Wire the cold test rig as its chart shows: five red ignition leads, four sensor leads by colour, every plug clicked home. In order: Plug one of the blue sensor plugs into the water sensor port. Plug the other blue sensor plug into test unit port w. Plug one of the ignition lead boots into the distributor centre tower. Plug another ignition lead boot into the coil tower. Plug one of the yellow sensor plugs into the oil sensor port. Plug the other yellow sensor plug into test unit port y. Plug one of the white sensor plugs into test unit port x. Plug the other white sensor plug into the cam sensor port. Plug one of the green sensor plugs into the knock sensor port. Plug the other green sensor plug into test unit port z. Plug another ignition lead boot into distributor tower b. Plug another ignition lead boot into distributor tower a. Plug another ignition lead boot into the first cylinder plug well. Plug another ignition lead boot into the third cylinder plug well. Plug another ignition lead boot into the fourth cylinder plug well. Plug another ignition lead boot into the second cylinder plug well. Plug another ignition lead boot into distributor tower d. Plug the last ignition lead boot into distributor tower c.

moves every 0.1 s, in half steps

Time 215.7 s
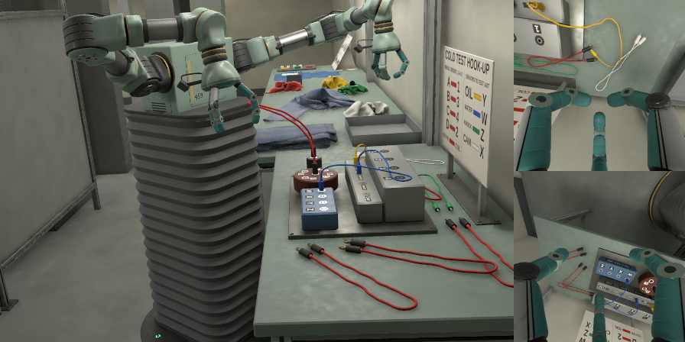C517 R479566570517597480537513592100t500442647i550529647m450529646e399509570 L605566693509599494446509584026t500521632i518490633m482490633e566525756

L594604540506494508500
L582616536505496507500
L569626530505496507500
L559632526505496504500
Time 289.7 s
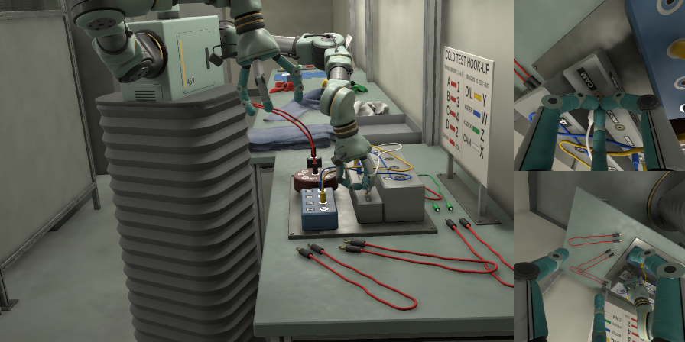C517 R503547525521597484515513598100t500442647i550529647m450529646e426490508 L560617581526597498404526507005t500511633i509495633m491495633e548535649

hold
hold
hold
hold
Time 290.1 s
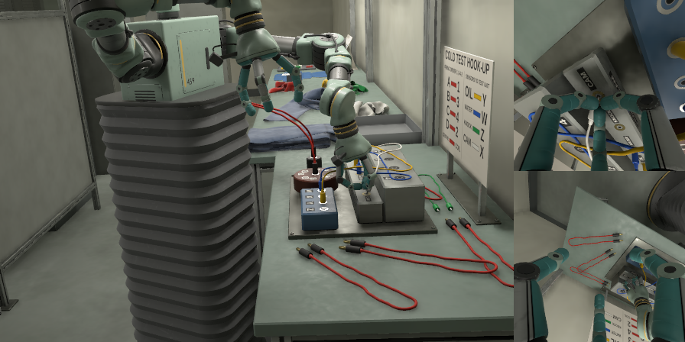C517 R503547525521597484515513598100t500442647i550529647m450529646e426490508 L560617581526597498404526507005t500511633i509495633m491495633e548535649

L497486503
L492474504t500504500i504498500m497498500
L489460504i504497500m496497500
L486450504i503498500m497498500
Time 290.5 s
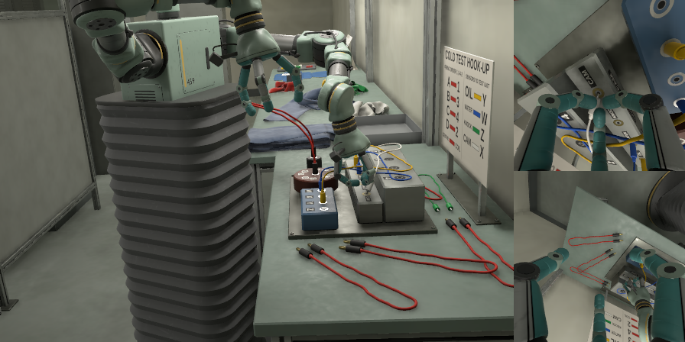C517 R503547525521597484515513598100t500442647i550529647m450529646e426490508 L559613581526597498404526507011t500514633i512493633m488493633e549533649

L486444504t500508500i507496500m493496500
L483442504t500507500
L489456504
L492474504
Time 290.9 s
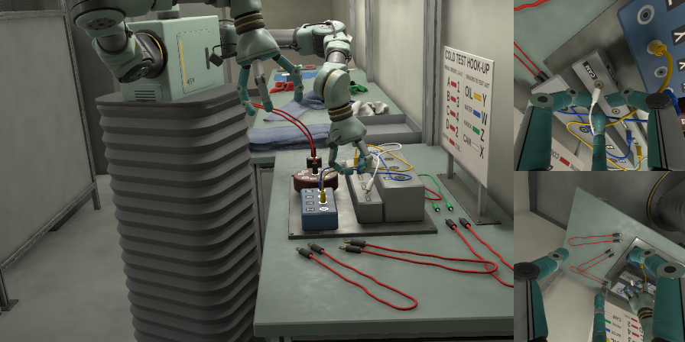C517 R503547525521597484515513598100t500442647i550529647m450529646e426490508 L557605581526597498404526507025t500521633i518490633m482490633e549526650

hold
hold
hold
L501504508487496500500t500502500i502499500m498499500
L501508514476492498500
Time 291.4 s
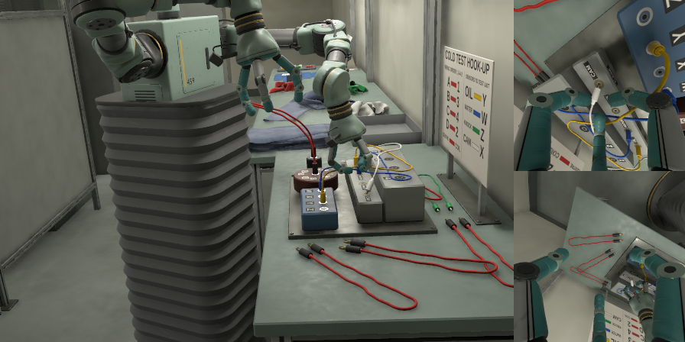C517 R503547525521597484515513598100t500442647i550529647m450529646e426490508 L557605581526596495404526505028t500522633i519489633m481489633e549526650

L502514520464488499500
L502514520460488498500
L502514520457488498500
L500514518457488498500
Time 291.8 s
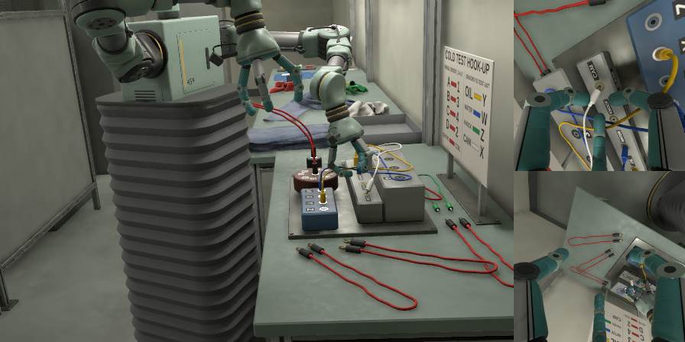C517 R503547526521597484515513598100t500442647i550529647m450529646e426490508 L557608584528593477404528493030t500523633i520489633m480489633e554530662

L500514518457488498500
L499514517462488499500
L498510514472492500500
hold
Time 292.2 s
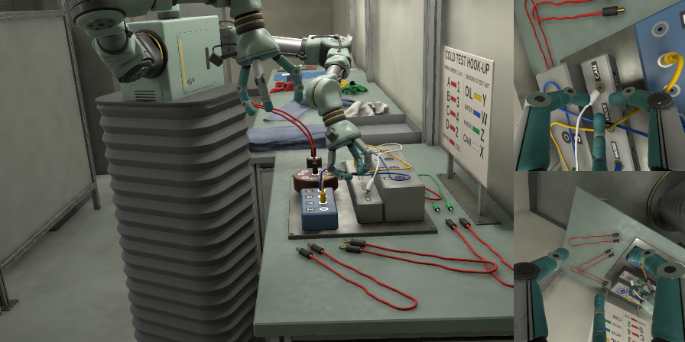C517 R503547525521597484515513598100t500442647i550529647m450529646e425491508 L558610585531587462405526483030t500523633i520489633m480489633e556538673

L499500504493498499500
hold
hold
hold
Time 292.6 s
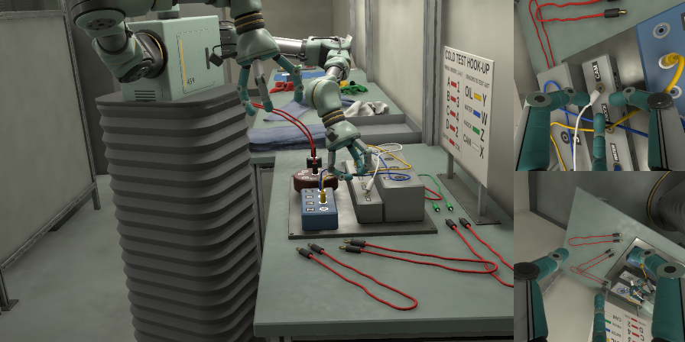C517 R503547525521597484515513598100t500442647i550529647m450529646e426491508 L558610585531586460405526481030t500523633i520489633m480489633e556539675

L504506501497504503500
L510514501495506506500
L517522499494508508500
L518524497492508506500
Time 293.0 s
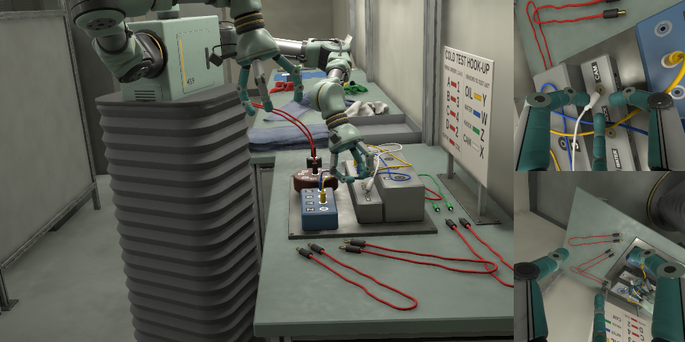C517 R503547525521597484515513598100t500442647i550529647m450529646e426491508 L559613585528586457404522483030t500523633i520489633m480489633e556541676

L521524497
L522522495m500499500
L521516494
L517510496
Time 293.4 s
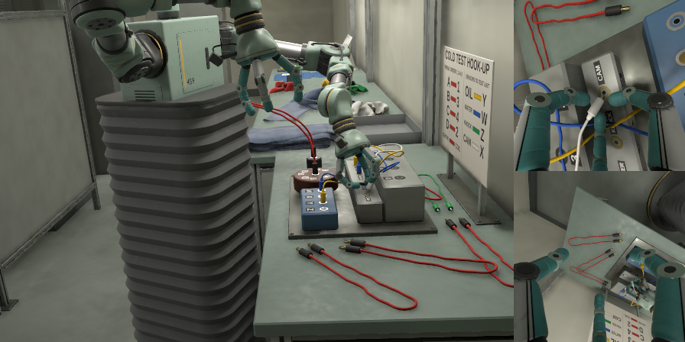C517 R503547525521597484515513598100t500442647i550529647m450529646e426491508 L562616584526585455403521485029t500523633i520489633m481490632e555544677

L511504499m499497501
hold
hold
Lt500496500i496502500m503499501
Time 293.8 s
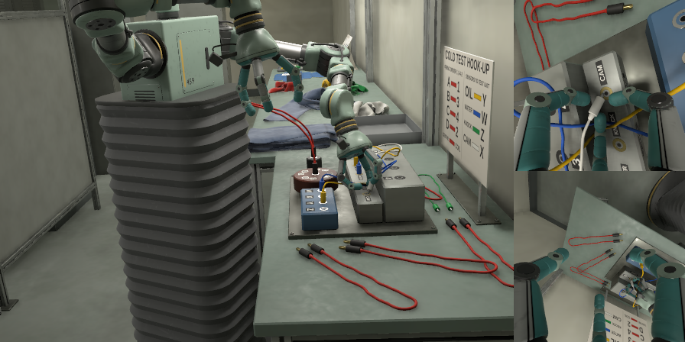C517 R503547525521597484515513598100t500442647i550529647m450529646e426491508 L563617583526585455403521484029t500523633i520489633m480490632e555544677

Lt500497499i496502498m503500499
Lt500494497i492505495m508503496
Lt500491495i488507492m511505493
Lm510504495
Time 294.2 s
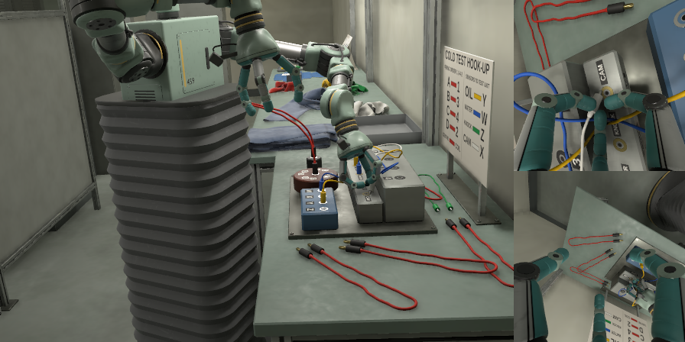C517 R503547525521597484515513598100t500442647i550529647m450529646e426491508 L564617583526585455404521484008t500515629i510495627m490496627e555544677

Lt500494497i492504496m507503497
Lt500496499i495502499m505502499
Lt500496500i495502499
Lt500499502i498501501m502499502
